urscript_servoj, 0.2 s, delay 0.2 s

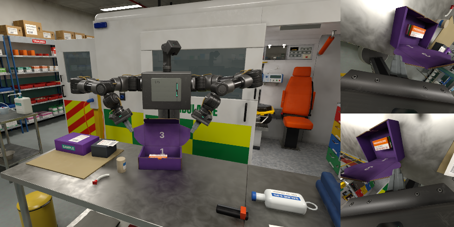R joints 94 52 -93 124 -59 11 -15, 438 -182 184, -1 51 -86, 2 -86 -51, 0. L joints 106 51 -110 128 -48 9 -11, 430 183 184, 2 -51 -86, 2 -86 51, 0. Torso joints 833. Base. Camera 1543 139 586, -96 -8 -26, -8 100 -1
servoj([1.6351, 0.9014, -1.6197, 2.1722, -1.0296, 0.1926, -0.2605]) # right
rq_move(255) # right
servoj([1.8442, 0.8898, -1.9265, 2.2256, -0.8318, 0.1597, -0.1836]) # left
rq_move(255) # left
set_torso([0.833])
set_base([0.000, 0.000, 0.0000])

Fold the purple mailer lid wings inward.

servoj([1.6168, 0.8267, -1.6251, 2.0445, -1.0219, 0.2070, -0.3151]) # right
servoj([1.8192, 0.8177, -1.9363, 2.1066, -0.8048, 0.1859, -0.2239]) # left
set_torso([0.836])
set_base([0.000, 0.000, 0.0002])
